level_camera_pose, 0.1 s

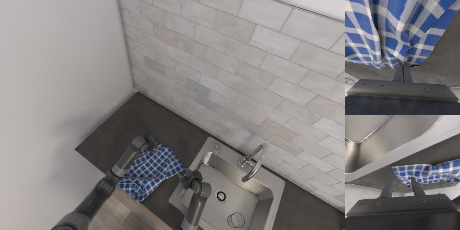R 120 1023 296, -33 74 58, -87 0 -49, 46. L -57 1073 497, 35 84 41, -77 0 64, 2. Camera 1267, 5 83 56, 100 -6 0
R530756324467574558413500451046 L486768374535584541423500564002

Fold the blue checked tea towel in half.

L486770374535584541423500564000
